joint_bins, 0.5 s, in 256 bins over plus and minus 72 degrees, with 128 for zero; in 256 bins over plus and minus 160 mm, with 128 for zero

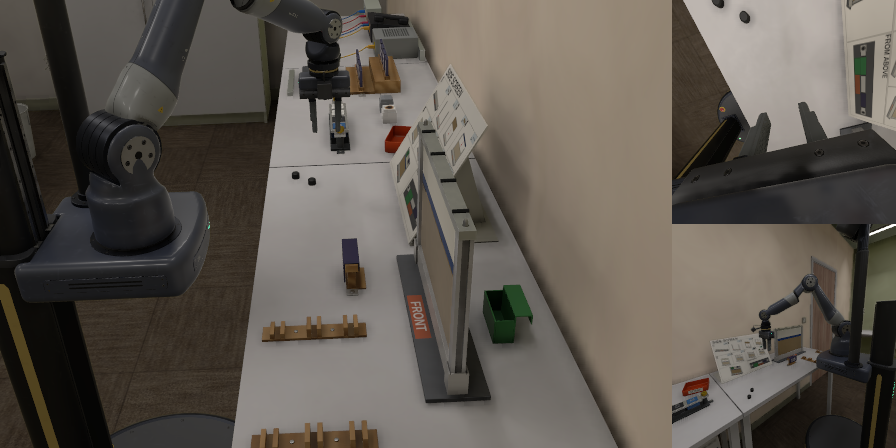R joints -46 43 74 0 63 136, 417 367 221, 0 0 -100, 100 0 0, 41. Torso joints 586. Base. Camera 425 -1127 801, 0 87 -49, 100 -2 -4

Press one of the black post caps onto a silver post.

111 148 110 128 126 145 94 128 128 128 128
